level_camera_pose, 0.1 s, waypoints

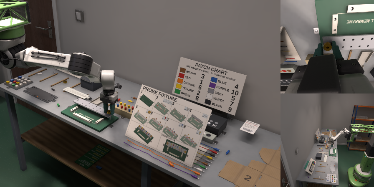R -155 1008 1578, 0 100 0, -88 0 47, 33. Base. Camera 1079, 1 49 87, 100 -3 0
R461752645500600500412500547033 B500500500

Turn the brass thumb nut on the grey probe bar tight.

R461752645500600500412500548000
